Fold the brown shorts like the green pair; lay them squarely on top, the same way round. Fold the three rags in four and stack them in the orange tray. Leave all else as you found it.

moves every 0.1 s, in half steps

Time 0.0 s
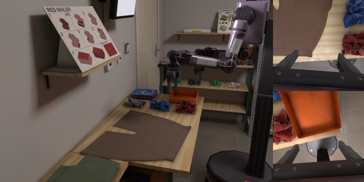C518 R616641727500600500545500589110e705592746 L554627633500600500546500589110e642590644

R502498500 L504498501
B500501500
B501505500
B501511500
B502517500
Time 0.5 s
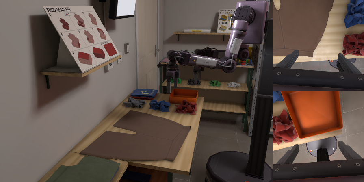C518 R615641725500600500545500589110e703592744 L553627631500600500546500589110e641590642

R501500496 L499500496 B502522500
B503526500
B503531500
B504536501
B505540501
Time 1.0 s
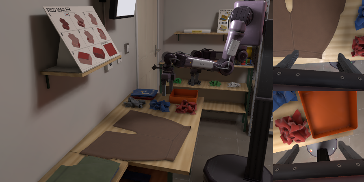C518 R605641710500600500545500589110e695592731 L543627616500600500545500589110e632590629

B505543500
B505547500
B505550500
B506552500
B506555500
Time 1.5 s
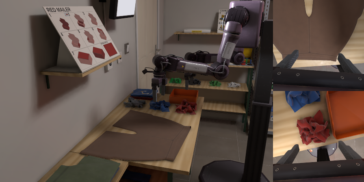C518 R590641687500600500545500589110e680592708 L528627593500600500545500589110e617590606

B506557501
B506558501
B506559500
B507560500
B507559500
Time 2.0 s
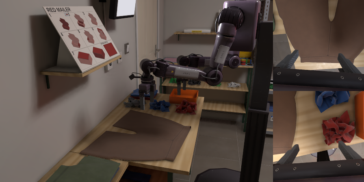C518 R572641659500600500545500589110e662592681 L509627564500600500545500589110e600590579

B506558501
B506557501
B506556500
B506554500
B506552500
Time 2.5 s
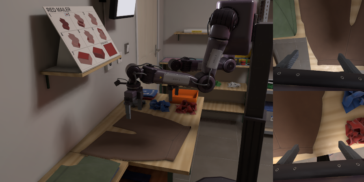C518 R554641632500600500545500589110e645592654 L493627538500600500545500589110e582590552

B506549500
B505545500
B504541501
B504538501
B504534500
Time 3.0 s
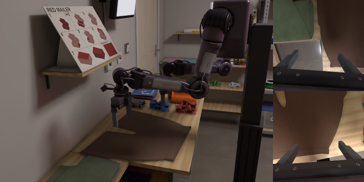C518 R542641614500600500545500589110e631592633 L480627519500600500545500589110e569590531

B503528500
B502524500
B502519500
B502514500
B501508500
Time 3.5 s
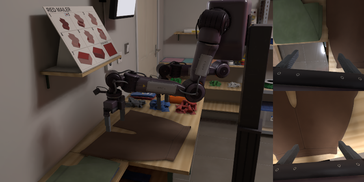C518 R535641603500600500545500589110e624592623 L473627508500600500545500589110e562590521

hold
B500500505
B500500514
B500500524
B500500534
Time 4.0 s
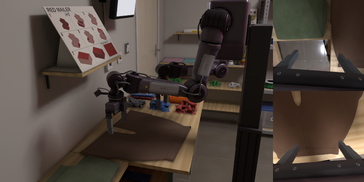C518 R533641599500600500540500592110e622592622 L477627501500600500540500592110e564590518

B500500543
B500501551
B500500558
B500500564
B500500570
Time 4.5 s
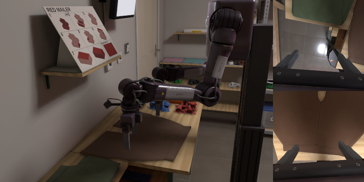C518 R528641578500600500519500598110e610592621 L494627470500600500519500598110e575590507

B500500573
B500500576
B500500578
B500500579
B500500578
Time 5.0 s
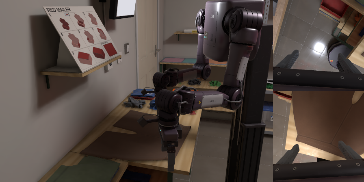C518 R529641550500600500489500599110e594592615 L528627437500600500489500599110e594590496

B500500575
B500500571
B500500567
B500500561
B500500554
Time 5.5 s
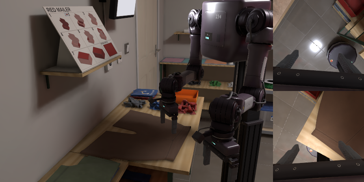C518 R536641527500600500464500593110e582592606 L565627417500600500464500593110e614590491

B500500546
B500500537
B500500528
B500500519
B500500509
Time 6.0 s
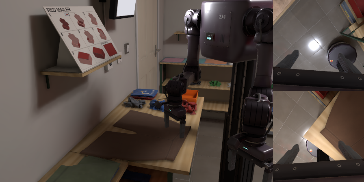C518 R541641517500600500453500588110e577592601 L582627412500600500453500588110e624590491

hold
hold
E496500
E479500
E450500
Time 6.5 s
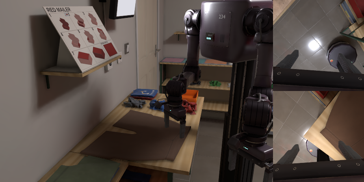C518 R541641517500600500453500588110e577592601 L582627412500600500453500588110e624590491

E417500
E388500
E368500
E360500
E366500
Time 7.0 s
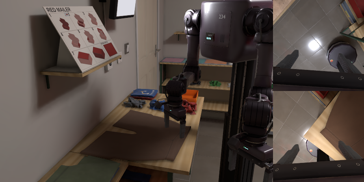C518 R541641517500600500453500588110e577592601 L582627412500600500453500589110e624590491

E384500
E413500
E448500
hold
hold
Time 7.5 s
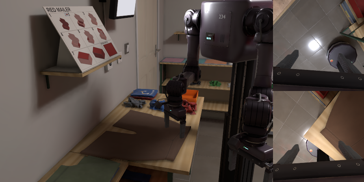C518 R541641517500600500453500588110e577592601 L582627412500600500453500588110e624590491

hold
hold
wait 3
B508500501
B519500500
B529500500
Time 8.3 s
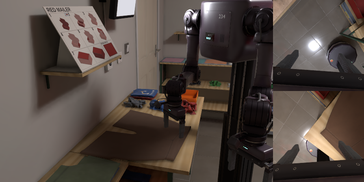C518 R539641516500600500453500588110e573592599 L580627411500600500453500588110e620590489

B532500500
B528500500
B516500499
hold
hold
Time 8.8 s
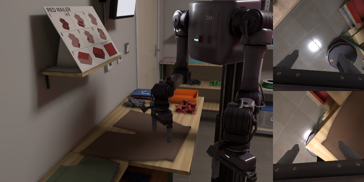C518 R526642509501600501454500589110e563592594 L567628404501600501454500589110e610590484

hold
hold
hold
hold
hold
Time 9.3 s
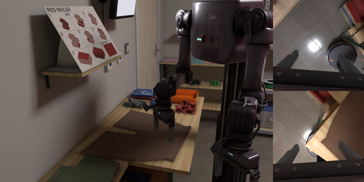C518 R527642510500600500453500588110e563592593 L568627405500600500454500589110e610590483

hold
hold
hold
R500502502 L500502502
R498512500e499512494 L498512500e496512496
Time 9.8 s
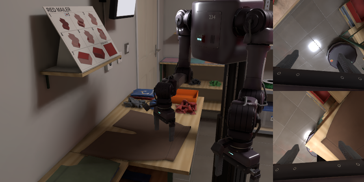C518 R528641511500600500453500588110e564592594 L569627405500600500453500589110e611590484

R498526500e498528496 L498524500e498526496
R500536502e498538498 L500536502e498538496
R502544504e500540498 L502544504e500540500
R502548504e500540498 L504546504e500540500
R502544504e498540498 L502540504e498540498
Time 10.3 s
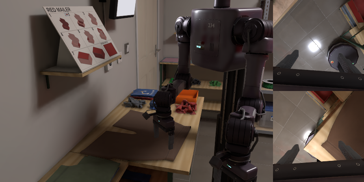C518 R528651510500600500453500588110e564602594 L569637405500600500454500589110e611600484

R502542502e498540496 L500540502e498540498
R500540502e498540496 L500540502e498538498
R500538502e498540496 L502538502e498538498
R502536502e498540496 L502536502e498540498
R502538502e498540496 L502538504e498540496
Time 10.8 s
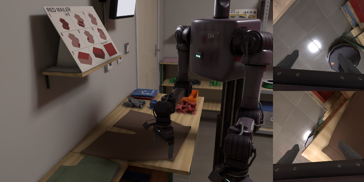C518 R528663510500600500453500589110e563613594 L569649405500600500453500589110e611611484

R502538502e498540496 L500538504e498540496
R500538502e498540496 L500538502e498540496
R500536502e498540496 L502536502e498540496
R500534502e500540496 L502530502e498540496
R502524502e500536496 L502522502e498536496
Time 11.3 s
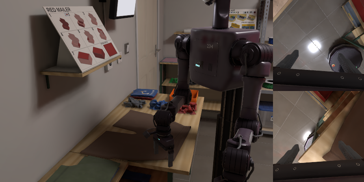C518 R528675510500600500453500588110e563625593 L569661405500600500454500589110e611623484

R502510504e498520498 Le498518496
L500500502
hold
hold
hold
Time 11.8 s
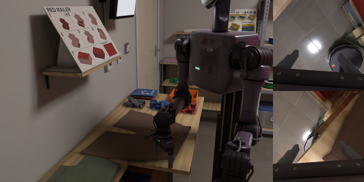C518 R528676510500600500453500588110e563627594 L569662405500600500453500589110e611625483

R494496503500502500500 L499498512500502500500
R485494507500504502496 L496498524500504500497
R479490510498506504500 L494498534500506500500
R472488513498508504492 L494498540500508500494
R468488517500510504500 L491496547500508500500
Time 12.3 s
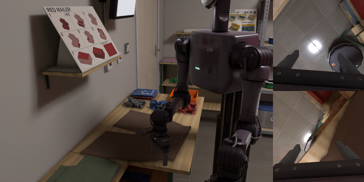C518 R522674512498600499458500591102e562627594 L567662412500600500458500591104e612626488

R462486516500512504496 L488496553500510500493
R454484517499514506500 L486498561500512500500e521506528
R450482521499516506494 L485498567500512500495e529504527
R443482524497518506500 L484498575500514500500e533502528
R439482526497518508494 L483498583500516500496e537502526
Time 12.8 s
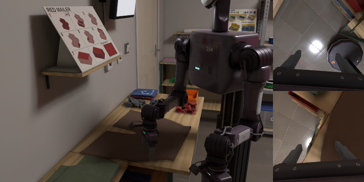C518 R508670518492600499473499596086e558627595 L563661431500600500470500595092e619627496

R433484527499520510500 L483498589500518500500e543500517
R435486525499518508500 L481498584500516500500e544496503
R460492516498512504500 L489498551502510500500e529496489
L498498518e512498483
R500498500500500502494 L502500502500500500495e504498482
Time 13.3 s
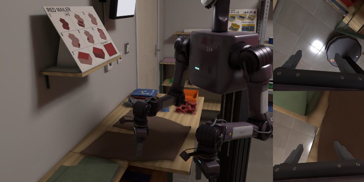C518 R497667522488599499484499599086e554626596 L560661445500600500479500598092e629627497

R479496508500506504500 L495500528500506500500e511498491
R450492521499514506493 L485498565500514500495e523496490
R433492529499520508500 L486496561500512500500e522496486
R430492531497522510500 L495498528e507498491
R452494521497514506500
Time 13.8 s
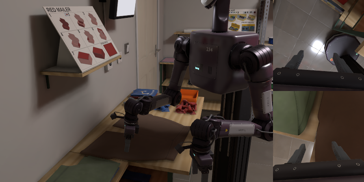C518 R482666527482598500499500600073e549626597 L557661455500600500486500599082e634626494

R481498508
R500498500500502502500
R504498500
hold
hold
hold
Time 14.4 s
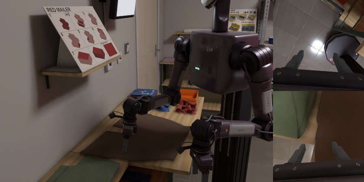C518 R481666528481598500500500600073e548625597 L557661455500600500486500599082e634626494

R494500503500500500475 L499502510500502502467
R485502507500502500500 L496508522498504504469
R479504510500506500500 L492512533497506506500
R472506513500508502500 L492514541497508506500
R464508516500508502500 L488518553495512508481
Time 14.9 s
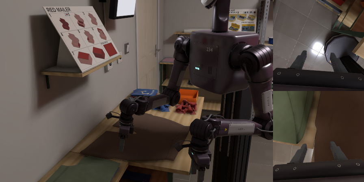C518 R476667529481598501504500600057e546625596 L556664461497600499491501600058e637625497

R456510520500510502500 L486522561495514510500
R450510521500512502500 L483526571495514510504
R445512522500512502500 L480526576495516512507
R443512522500512504500 L480522578495516514500
R443512522502512504500 L480520580495516512500
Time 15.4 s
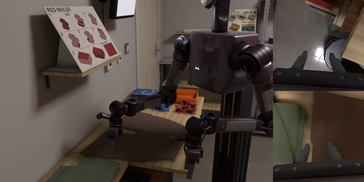C518 R461671535479598503515500599048e541623593 L550671480486599494505506600060e645623500

R443512524502512502500 L481518583497518510500
R443512522500512502500 L482516581499518506497
R443512522500514504500 L483514583502518502500
R443510522500514504500 L483514585504518498494
R443510524500512504500 L483512587506518497500
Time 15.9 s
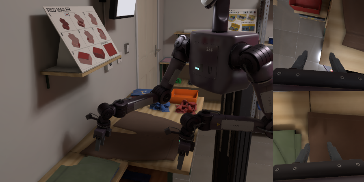C518 R445674541478597507527499596048e532618589 L545676503482598497522507597059e643623493

R445512522500512504500 L485510585507518495491
R452510521502512502500 L486508579505518494500
R456508518502510502500 L487506569504516496500
R462506516500508502500 L490504559504512498500
R470504513500508502500 L493502550504510498500
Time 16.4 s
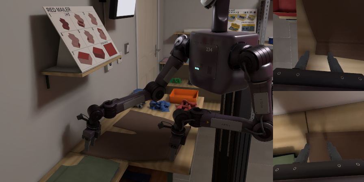C518 R431678547477597510537499593048e522611585 L541678524486599503536502593050e633626494

R479502510500506502500 L496500538504508498500
R485500507500504502500 L497498526502506500497
R494500503 L499498514
hold
L502500500
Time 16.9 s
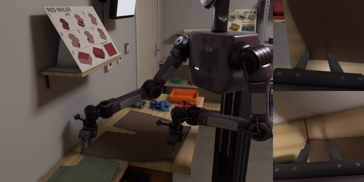C518 R427679548477597510540500592048e519609583 L539678530487599505540501591049e630627496

hold
hold
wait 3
R504496500 L504498498
hold
R504496500
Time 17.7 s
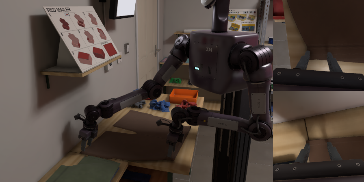C518 R427679548476597510540500592048e520609583 L540678530487599505540500591047e631627496

hold
hold
R502504500 L500506500
R502510500 L500512502
R504514498 L500516502
R504514500 L500516502
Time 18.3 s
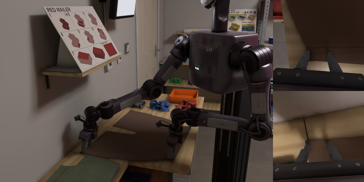C518 R427680548476597510540500592048e519608583 L539680530487599505540500591047e631627498

R502512500 L500514502
R502508500 L500510500
R502506500 L500508500
R504508500 L500512500
L500512500500500498500
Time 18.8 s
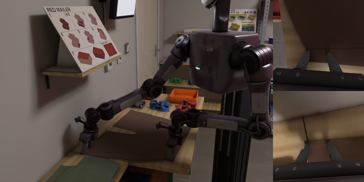C518 R427683548476597510540500592048e518607582 L539683530487599506540500591047e631627499

hold
hold
R504508500500500500493 L502510500500500502494
R504506502500500500490 L502508502500500502490
R506506505500500498490 L504508504
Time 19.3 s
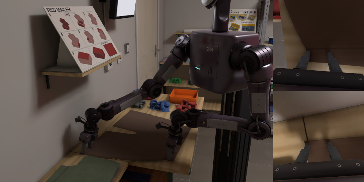C518 R427683548476596511540500592048e519608582 L539683530487599506540500592047e630627500

R505504507500500498490 L503506506500500500490
R507504509 L505506507500500500490
R507504509500500500490 L506506505500500500490
R507504509500500500490 L507506507500500500490
R507504511500500500490 L507506507498500500490
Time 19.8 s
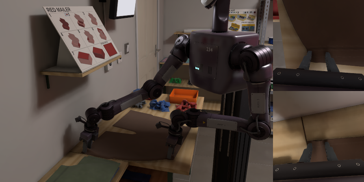C518 R428683549476597511540500592028e520609583 L539683532487599506540500592037e631627499

R507504509500500500490 L507506507
R505504509500500500490 L506506505500500498490
R505504509500500500493 L507506507500500498490
R507504509500500500491 L508506505500500500491
R505504509500500500495 L507506507
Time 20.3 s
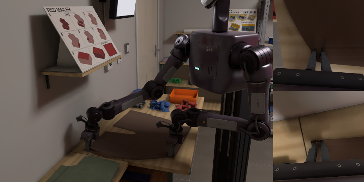C518 R429682551476596510540501592011e521611585 L540683533487599505540500592010e630627498

R505504511502500498494 L507506507500500498495
R507504511502500498495 L507506507500500498495
R505504509 L507506507
R505504509
hold
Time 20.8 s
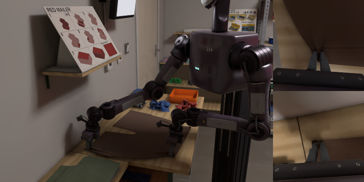C518 R429682552476597510540500592009e522611586 L540683535487599506540500592008e630627498

hold
hold
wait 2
R504496504500500502500 L506502503500500500500
R504488504502500502500 L506498503
R502476504502498504500 L506492503502498502500
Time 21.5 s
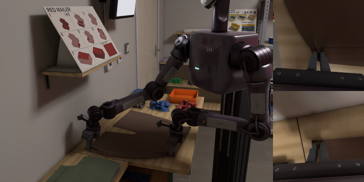C518 R429681553475596511539500592008e523612587 L540682535486599506540500592008e630627497

R504466504502498504500 L506484503502498504500
R506458505503496506500 L506478503501498506500
R506450505503496508500 L504472502503496506500
R507446509503496508500 L506470505503494506500
R507442511503494508500 L505470507503494506500
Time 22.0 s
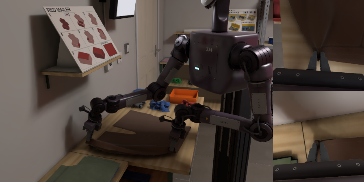C518 R430668554468594512536500593008e526615593 L541675536480598507536500593008e632626494

R509442513505494509500 L505468507503496508500
R510444515505496509500 L507468509503496508500
R512444521503496510500 L507470511503494508500
R514444524503494510500 L507470513503494508500
R515446528503494508500 L508470517503494508500
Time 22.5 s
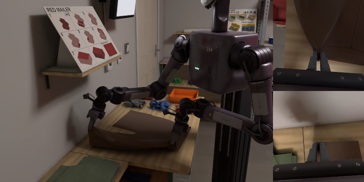C518 R433654559460591513531500595008e529617603 L542668539473596509532500595008e631625487

R515448530503494508500 L510470517503494508500
R517450532503496508500 L510472517503496508500
R517452532503496510500 L510476519503496508500e463494470
R517458532503496508500 L510476519501494508500e455494469
R515464530503496508500 L510480517501496506500e457492469
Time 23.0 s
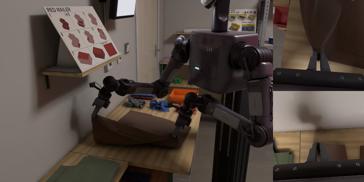C518 R437640569451586513527500596008e533618613 L545660544464593510527500596008e622623476

R513470526501496506500 L508484515501498506500e464492478
R514476524502496504500 L509486513502498504500
R510480517502498504500 L509488511502498502500
R509486513 L507492509502498502500
R505492507502500502500
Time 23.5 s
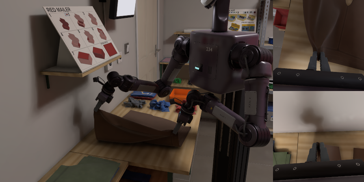C518 R440635574448584513524500597008e536619618 L546657547461591510525500597008e613621471

hold
hold
hold
hold
hold
L506498501
